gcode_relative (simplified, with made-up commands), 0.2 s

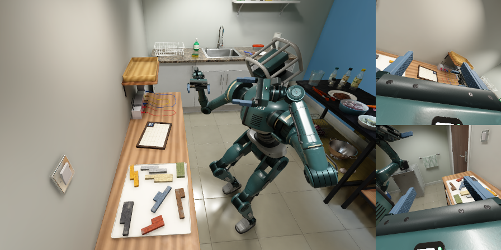R 352 -222 369, 41 91 -7, 91 -40 3, 110. L 353 130 537, 75 -66 -7, -59 -71 39, 110. Base. Camera 817 692 880, -32 -74 -60, -92 39 1

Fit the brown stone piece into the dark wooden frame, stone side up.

M100 (base) 30.9 33.7 0.3
